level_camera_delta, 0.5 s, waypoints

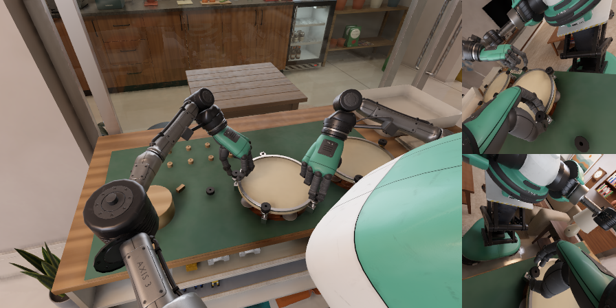R 221 469 419, 1 100 -2, -57 -1 -82, 31, tips 15 24 125, 24 70 125, 6 70 125, -10 40 66, -21 39 60. L 6 487 502, 0 100 0, -92 0 39, 16, tips 17 -32 124, 25 -62 125, 6 -64 126, -10 -41 57, -22 -41 52. Base. Camera 569, -1 64 77, 100 1 0

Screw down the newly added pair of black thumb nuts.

R501501500500500499499t500500500i500499500m500500500r500500500l499500500 L501500499498511500485t498485495i498508498m500509496r500497498l500500500 B500500500
